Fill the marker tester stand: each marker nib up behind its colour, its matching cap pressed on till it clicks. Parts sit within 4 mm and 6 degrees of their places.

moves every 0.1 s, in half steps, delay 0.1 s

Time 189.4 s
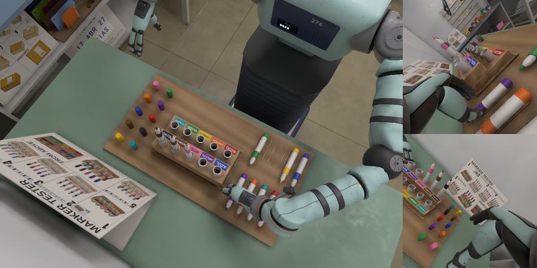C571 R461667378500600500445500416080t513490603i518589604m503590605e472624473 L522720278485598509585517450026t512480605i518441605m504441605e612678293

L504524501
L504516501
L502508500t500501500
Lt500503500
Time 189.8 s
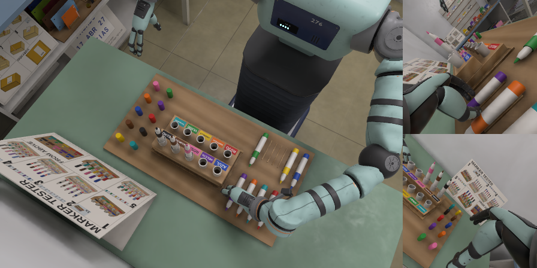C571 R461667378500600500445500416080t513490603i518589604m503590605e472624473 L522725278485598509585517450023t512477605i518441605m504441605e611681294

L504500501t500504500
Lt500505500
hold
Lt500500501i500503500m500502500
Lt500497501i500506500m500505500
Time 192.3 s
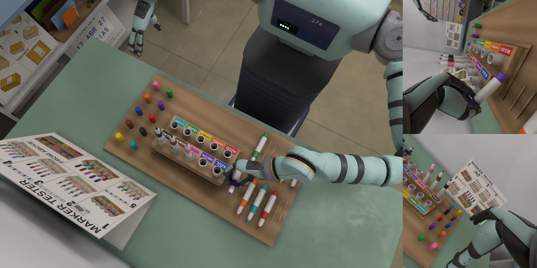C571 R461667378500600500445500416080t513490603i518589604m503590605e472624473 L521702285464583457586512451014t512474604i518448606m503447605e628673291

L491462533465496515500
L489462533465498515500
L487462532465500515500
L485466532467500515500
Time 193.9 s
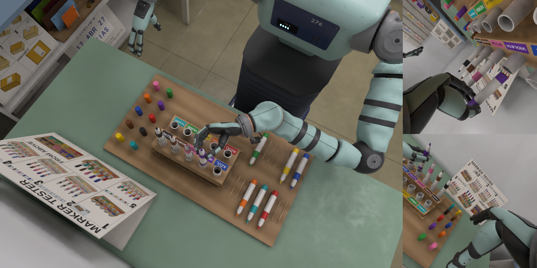C571 R461667378500600500445500416080t513490603i518589604m503590605e472624473 L499683301446502416584500446014t512474604i518448606m503447605e610693300

hold
L504500503501500504500
L505506505501500506500
L505512505501500504500
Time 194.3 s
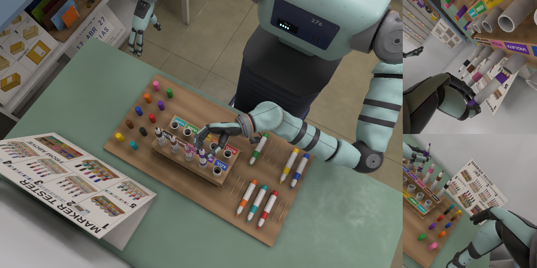C571 R461667378500600500445500416080t513490603i518589604m503590605e472624473 L499684301445502416584502446014t512474604i518448606m503447605e610694300

L504518503e503508505
hold
L502502500
hold
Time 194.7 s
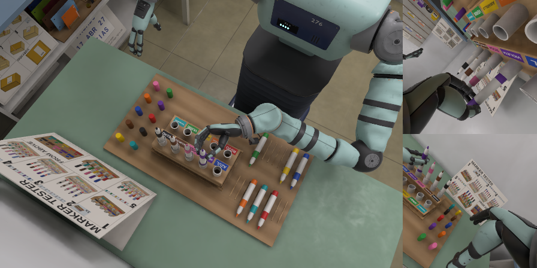C571 R461667378500600500445500416080t513490603i518589604m503590605e472624473 L499687301445501416584503446014t512474604i518448606m503447605e611696301

hold
L504510501
L504524501
L502528500
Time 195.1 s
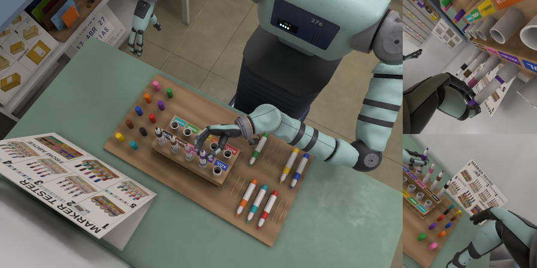C571 R461667378500600500445500416080t513490603i518589604m503590605e472624473 L499689301446501416584503446014t512474604i518448606m503447605e611697302

L502522500
L504512501
hold
hold
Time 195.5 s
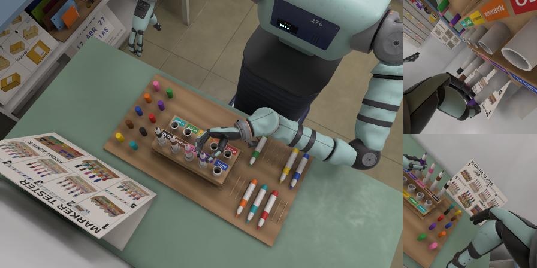C571 R461667378500600500445500416080t513490603i518589604m503590605e472624473 L499694301446501416584503446014t512474604i518448606m503447605e612700304

hold
L502498500t501496499i500503499m500501500
L502500500t500499500i500501500m500501500
Lt500501500i500499500m500499500
Lt500502500i500498500m500498500
L507494507t500502500i500497500m500497500
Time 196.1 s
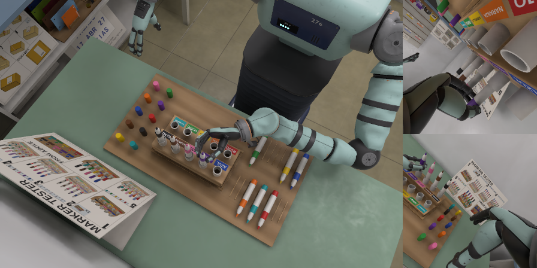C571 R461667378500600500445500416080t513490603i518589604m503590605e472624473 L499694301445501416584503446016t511475605i518447606m503446605e612700304

L514492514502500500500t500503500i500497500m500497500
L525488520507496497500t501504500i500495500m500496500
L537486524513492494500
L548490519522490489500
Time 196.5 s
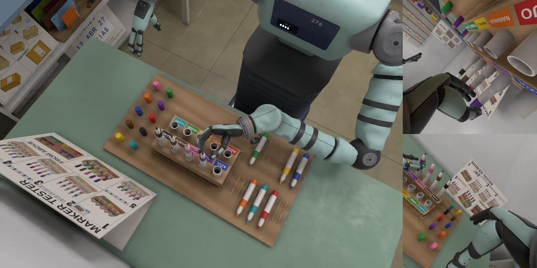C571 R461667378500600500445500416080t513490603i518589604m503590605e472624473 L502693304446504416584503447022t511478605i518443606m503443605e613701304

L555494512528490488500
L558498503530490488500
L561500497532490487500e529496494
L562502493534490487500e534492491
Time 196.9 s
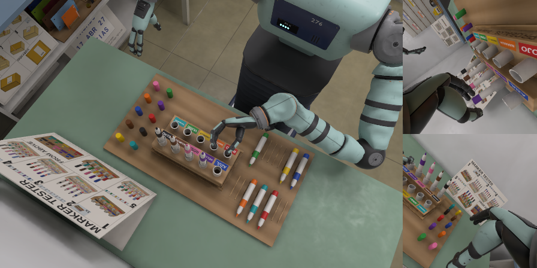C571 R461667378500600500445500416080t513490603i518589604m503590605e472624473 L513693307454525415588506453026t512480605i518441606m503441605e618702305

L562504489534492489500
L563506487534494489500
L563508487534494489500
L561508485534496489500
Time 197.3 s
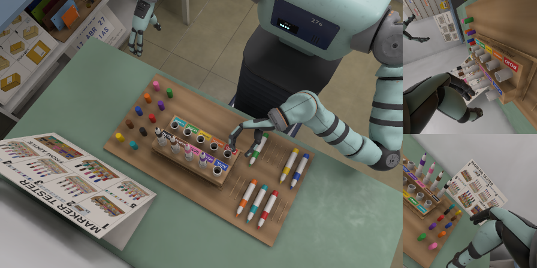C571 R461667378501600500445500416080t513490603i518589604m503590605e472624473 L527695305461550422591509460027t512480605i518441606m503441605e627700303

L561510483536500489500
L562512481536502489500
L562514481536502489500
L560514481536504489500
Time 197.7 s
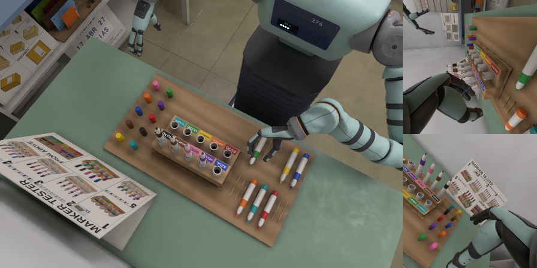C571 R461667378500600500445500416080t513490603i518589604m503590605e472624473 L540699302467571438592511463027t512480605i518441606m503441605e642693301

L560514481536506489500
L558516480534508489500
L556518480534508491500
L553520482534510491500
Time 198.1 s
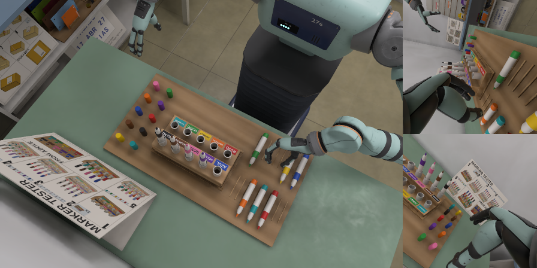C571 R461667378500600500445500416080t513490603i518589604m503590605e472624473 L553703299471587460591513462027t512480605i518441606m503441605e658682301

L551522481532512489500e533476511
L549524481532512487500e519490509
L547528483530514486500
L541530486528516488500
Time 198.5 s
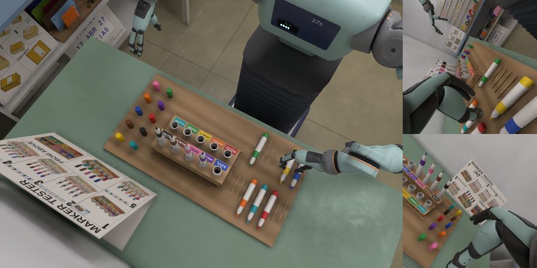C571 R461667378500600500445500416080t513490603i518589604m503590605e472624473 L565709296476596485589516458027t512480605i518441606m503441605e666676304

L536530489526514488500
L525522494520512491500
L514514498513508494500
L506506501
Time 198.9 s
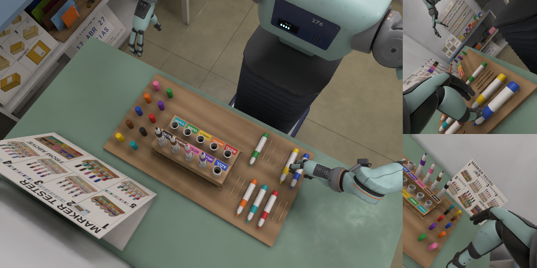C571 R461667378500600500445500416080t513490603i518589604m503590605e472624473 L572716294483598506586518451027t512480605i518441606m503441605e666677304

hold
hold
hold
hold
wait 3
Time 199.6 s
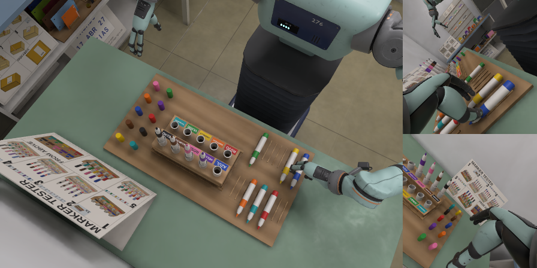C571 R461667378500600500445500416080t513490603i518589604m503590605e472624473 L573717294485598509585518451027t512480605i518441606m503441605e665678304

L500508502
L500520500
L502528500
L502530502
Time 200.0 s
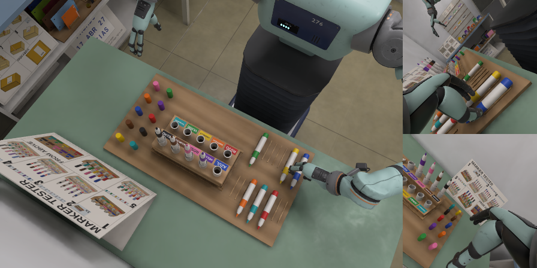C571 R461667378500600500445500416080t513490603i518589604m503590605e472624473 L573720293485598509585518451027t512480605i518441606m503441605e665679304

L500524502
L502516502
L502506502
hold
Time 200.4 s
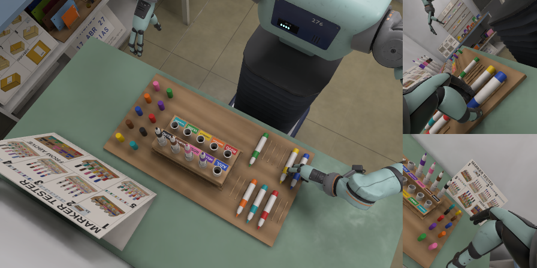C571 R461667378500600500445500416080t513490603i518589604m503590605e472624473 L573725294485598509585518451026t512480604i518441606m503441605e664682306

Lt501501500
hold
Lt501497500i500505500m500503500
Lt501495500i500507500m500505500
Li500507499m500505500
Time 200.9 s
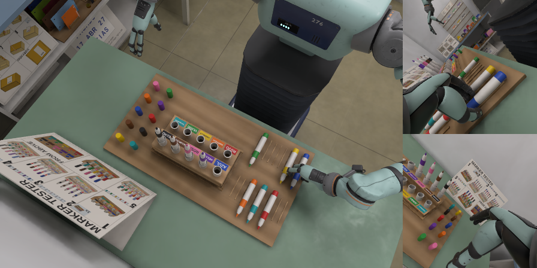C571 R461667378500600500445500416080t513490603i518589604m503590605e472624472 L573725294485598509585517451024t512479604i518443606m503442605e664682305

L500502502t500495500i500507499m500505500
Lt500495500i500502500m500505500
Lt500495500i500501500m500501500
Lt500494500
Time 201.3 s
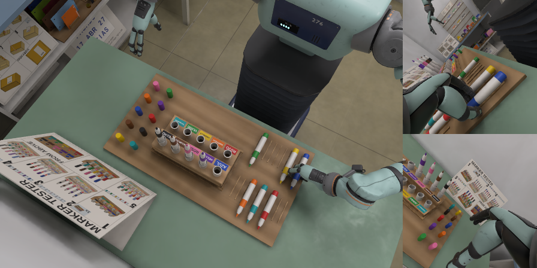C571 R461667378500600500445500416080t513490603i518589604m503590605e472624472 L573725294485598509585517451017t512477605i518447606m503447606e664682305

Lt500493499
Lt500492499
L502502502500500500500t500495499i500503499m500501499
Lt501494498i500506498m500503498
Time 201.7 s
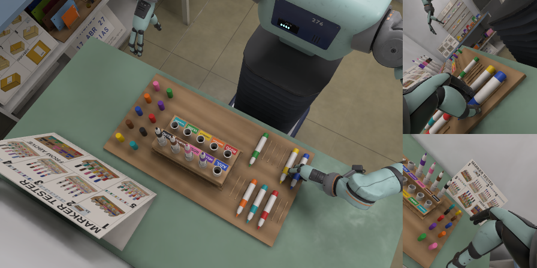C571 R461667378500600500445500416080t513490603i518589604m503590605e472624472 L573725293485598509585517451015t512474605i518446606m503446606e664682305

Lt501492498i499508498m501505499
L500500502m501504499
L500492502i499506498
L500484502496496501500t501491497m500503499
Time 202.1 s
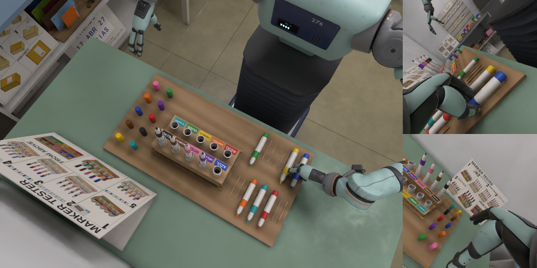C571 R461667378500600500445500416080t513490603i518589604m503590605e472624472 L573725294485599509585517451014t512474605i517448606m504447605e664682305

L495470503489490506500
L489458504482486510500
L481454507476484509500
L473454508472482510500
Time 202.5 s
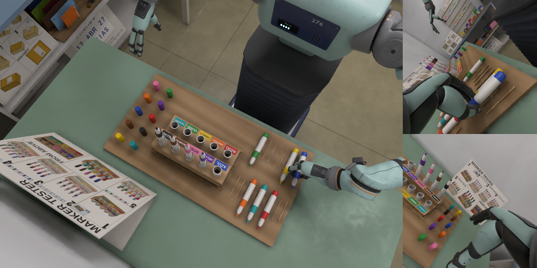C571 R461667378500600500445500416080t513490603i518589604m503590605e472624473 L571719294481598497588516456013t512474605i517448605m504447605e667679306

L466458509472482512500
L464458509470484512500
L460460510468486509500
L458460510468488509500
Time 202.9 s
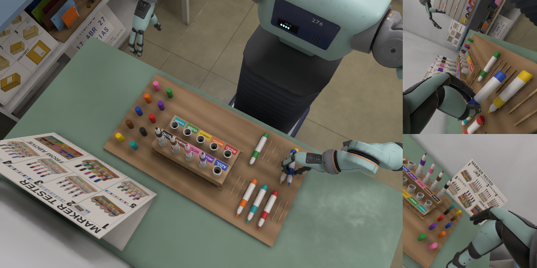C571 R461667378500600500445500416080t513490603i518589604m503590605e472624473 L563710294475593472592514464013t512474605i517448605m503447605e667676305

L456460510468488509500
L454462507466490509500
L452464507464492509500
L450464509464494509500
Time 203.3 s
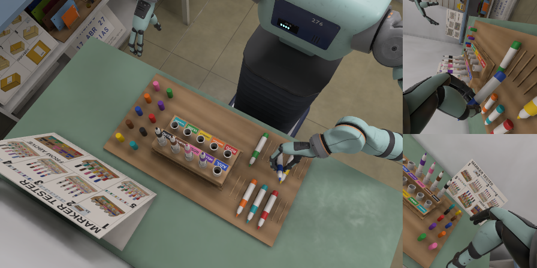C571 R461667378500600500445500416080t513490603i518589604m503590605e472624472 L552701295473581448594511469013t513473605i517448605m503447605e658681301

L450464509464496509500
L450466507465498507500
L450468507465500507500
L448472506464504509500
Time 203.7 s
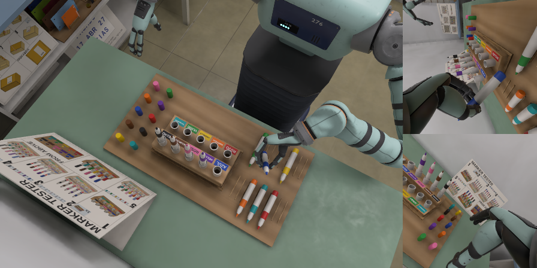C571 R461667378500600500445500416080t513490603i518589604m503590605e472624473 L541694296471563428595508469013t513473605i517447605m503447605e643688298

L448474506464506509500
L449474504464508509500
L449476502466510509500
L449480502468512509500
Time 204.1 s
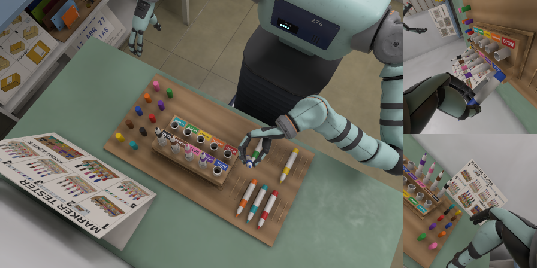C571 R461667378500600500445500416080t513490603i518589604m503590605e472624473 L528687296464540416593505462013t513473605i517447605m503447605e631692298

L449484501468514511500
L450488499468514511500
L452492497472516512500
L456496495474516512500
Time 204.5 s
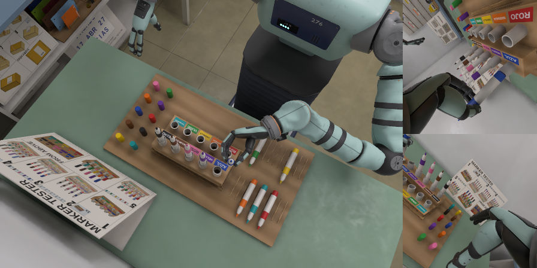C571 R461667378500600500445500416080t513490603i518589604m503590605e472624473 L516684296453516413588501453013t513473605i517447605m503447605e624693299

L468500495480514509500
L482502495487510506500
L494500497
hold
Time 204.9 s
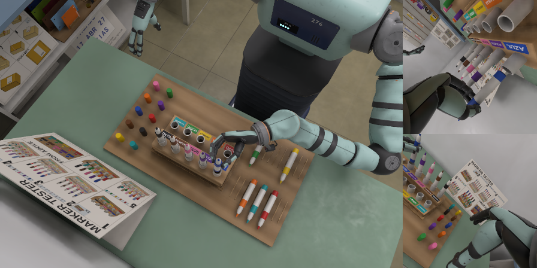C571 R461667378500600500445500416080t513490603i518589604m503590605e472624473 L509684295446502416584500446013t513473605i517447605m503447605e622694299

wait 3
L504496501
hold
hold
L504502503496500501500
L505506505492500501500
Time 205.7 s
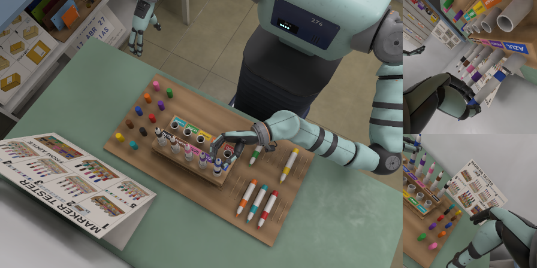C571 R461667378500600500445500416080t513490603i518589604m503590605e472624473 L509684295445501416584500445013t513473605i517447605m503447605e622694299

L505512505
L504516503
hold
hold
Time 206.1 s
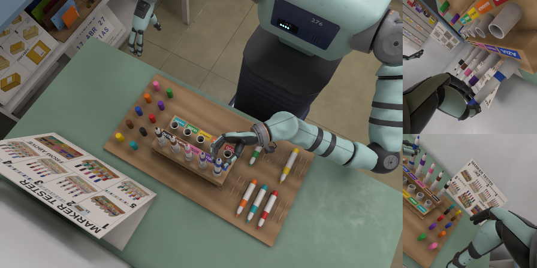C571 R461667378500600500445500416080t513490603i518589604m503590605e472624473 L510687295445499416584498445013t513473605i517447605m503447605e623696300

hold
L502512500
L502526500
L504528501
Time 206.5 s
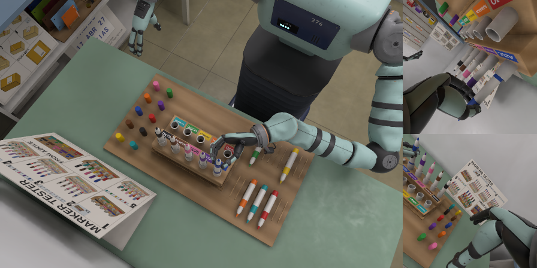C571 R461667378500600500445500416080t513490603i518589604m503590605e472624473 L510689295445499416584498445013t513473605i517447605m503447605e623697301

L504522501
L504512501
hold
hold
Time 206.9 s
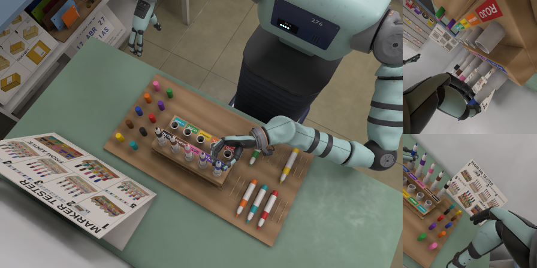C571 R461667378500600500445500416080t513490603i518589604m503590605e472624473 L510694295445499416584498445013t513473605i517447605m503447605e624701303

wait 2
R499506496500494500500t500505501i500495501m500494500 L502498500t500496499i500503499m500502499
R496518487500488500500t500511501i500489501m500489500 L502500500t501500500i500501500m500501500
R489534478500482500500t500511501i500488501m500488500 Lt500501500i500499500m500499500
R484548469500474500500t500512500i500489500m500488500 Lt500501500i500498500m500498500
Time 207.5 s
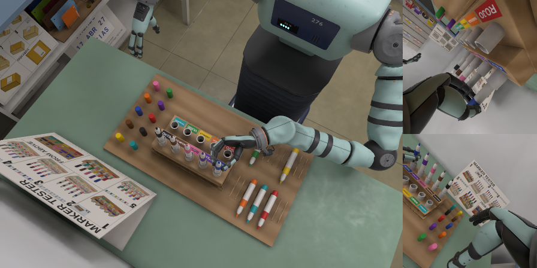C571 R461669377501600500449500414076t513495604i518583606m503584605e471625472 L510694295445498416584498445015t512474605i517447605m503447605e624701304

R481556465500468502500t500511500i500489500m500488500 L505496507t500502500i500497500m500497500
R479558463498468502500t500511500i500489500m500488500 L512492514t500503500i500497500m500497500
R481558463498468500500t500512500i500489500m500488500 L519488519507496497500t500505500i500496500m500496500
R481558463500466502500t500503500i500499500m500499500 L525486522515492494500
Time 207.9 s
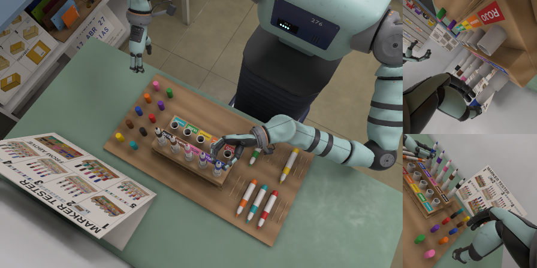C571 R456682369501600500469500405047t513509605i518569606m503569605e464628465 L511694297445499416584498445020t512477605i517444605m503444605e625701304

R479558463500466502500t500507499i500497499m500498499 L528486516524490491500
R480558461498466500500t500501500i500497500m500497500 L531490507528488488500e500486490
R480558459498466500500t500504500 L533492495530488486500
R480558461500468502500t500502500i500498500m500499500 L530494486532490487500
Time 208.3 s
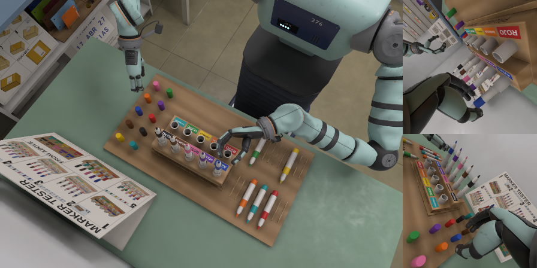C571 R451696360501600500495500400035t513516604i518563605m503564605e457636455 L517692300452516414587501451026t512480605i517441605m503441605e625700303

R479554463500470502500t500507499i500495499m500498499 L529496482534490489500
R481548465498470502500t500501500i500498500m500499500 L530498478534492489500
R488536474498478502500t500504500i500497500m500498500 L528498474536494489500
R492522483500486502500t500498500i500502500m500500501 L526498474536496491500
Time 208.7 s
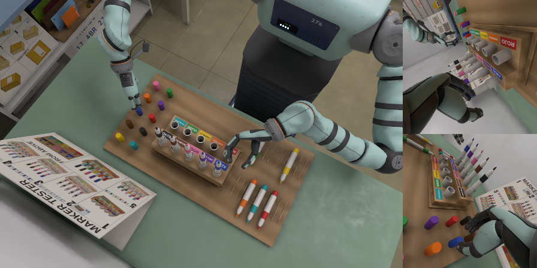C571 R446709352501600500519500402027t513520604i518559605m504561605e451647444 L523693296461542418591504458026t512481605i517441605m503441605e627695300

Rt500498500 L526500474536498491500
Ri500502500 L525502469536498489500
R504496501 L523502469534500489500
L521504469534502491500
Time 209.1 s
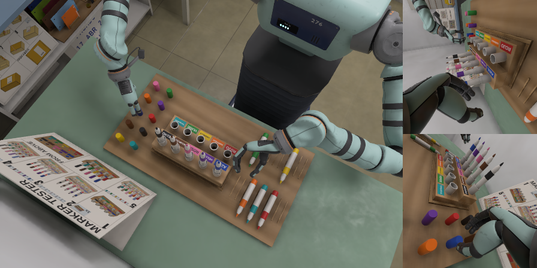C571 R445712349500600500526500403029t513518604i518560605m504561606e450650441 L528694290466565432592508462027t512481605i517441605m503441605e632687296

L521504469536504491500
L519504466536506491500
L517506466536508491500
L517506466534508489500
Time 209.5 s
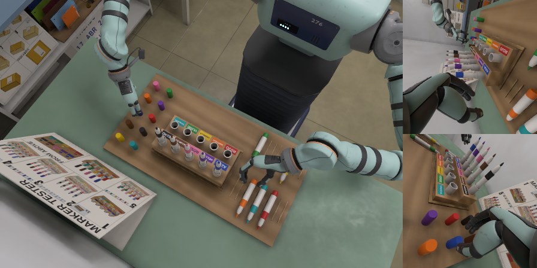C571 R445712349500600500525500403030t513518604i518561605m504561606e450650441 L533697283470583453592511462027t512481605i517441605m503441605e637679294

L515508468534510489500
L513508468534512489500
L511510467532512489500
L509510469530514488500
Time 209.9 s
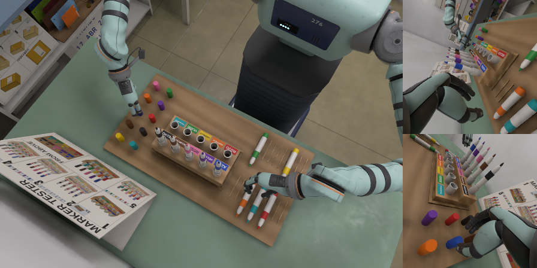C571 R445712349500600500525500403030t513518604i518561605m504561606e450650441 L536699276475594478590514458027t512481605i517441605m503441605e636675292

L508510471530514488500
L506508473528514490500
L503506480520510491500
L502502488511506494500
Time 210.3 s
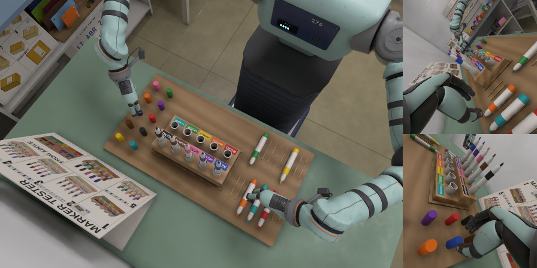C571 R445712349500600500525500403030t513518604i518561605m504561606e450650441 L538702270482598503586517452027t512481605i517441605m503441605e627674291

L503500496505504497500
hold
hold
hold
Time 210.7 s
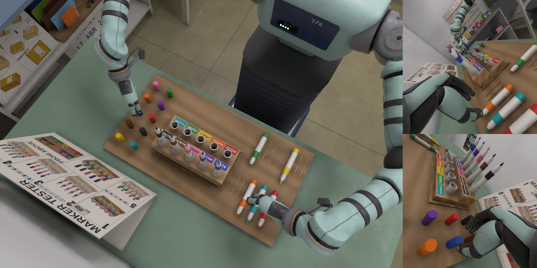C571 R445712349500600500525500403030t513518604i518561605m504561606e450650441 L538703269485598509585517450027t512481605i517441605m503441605e623673290

hold
hold
R502494502
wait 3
R502506500
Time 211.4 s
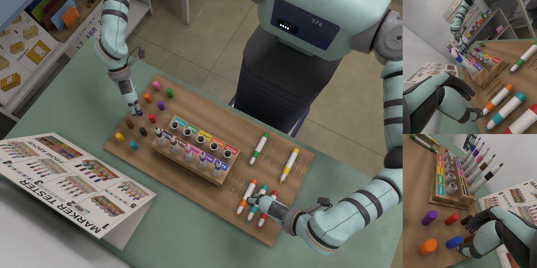C571 R445712349500600500525500403030t513518604i518561605m504561606e451650441 L538703269485599509585517450027t512481605i517441605m503441605e623673290

R502516500
R502526500
R502532500e498516490
R502526500e498508488
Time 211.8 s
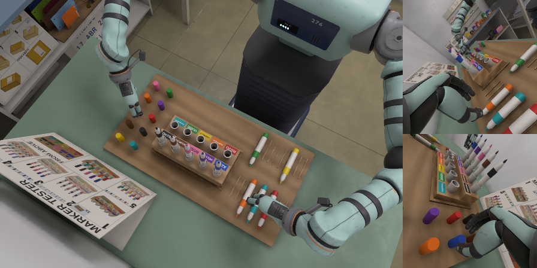C571 R445715349500600500525500403030t513518604i518561605m504561606e450652440 L538703269485599509585517450027t512481605i517441605m503441605e623673290

R502514500e499510494
R504506503e499508494
R504500503
hold
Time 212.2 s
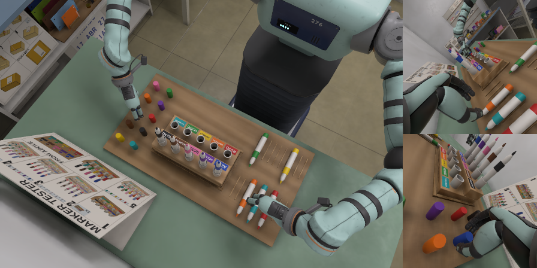C571 R445720349500600500525500403030t513518604i518561605m504561606e450653439 L538703269485599509585517450027t512481605i517441605m503441605e623673290

hold
Rt500502500i500498500m500496499
Rt500505500i500496500m500494499
Ri500496500
Rt500504500i500495500m500495500
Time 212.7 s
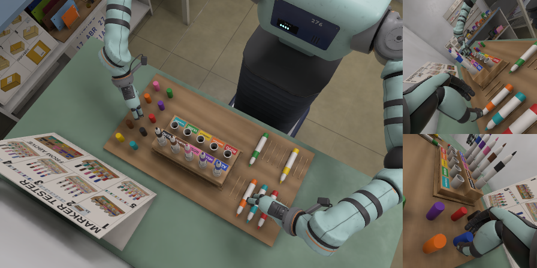C571 R445720349500600500525500403024t513521604i518558605m504557605e450653439 L538703269485599509585517450027t512481605i517441605m503441605e623673290

Rt500503500i500495500m500496500
Rt500503500i500495500m500496500
Rt500503500i500495500m500496500
Rt500499500i500495500m500500501
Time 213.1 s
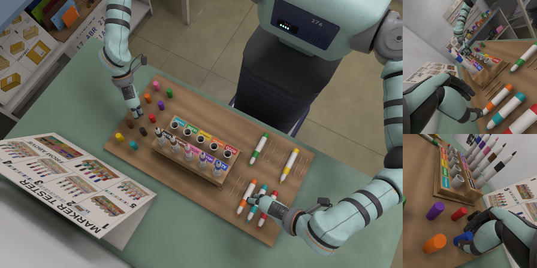C571 R445720349500600500525500403015t513524604i518552605m504552605e450653439 L538703269485599509585517450027t512481605i517441605m503441605e623673290

Ri500495500m500501500
Rt500503499i500499499m500499499
Rt501509498i500498499m500497499
Rt501507499i500500499m500498500
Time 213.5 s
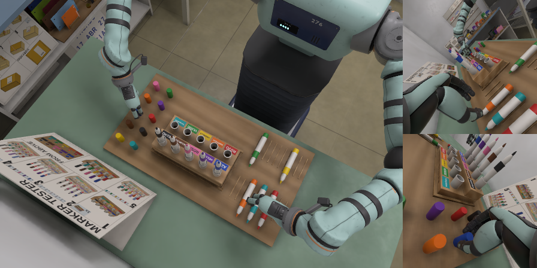C571 R445720349500600500525500403015t513523604i518550605m503552605e450653439 L538703269485599509585517450027t512481605i517441605m503441605e623673290

Rt500505500
R504488503t500503499i500498499m500498499
R508476503t500504499
R522458503t500505499i500496500m500496499
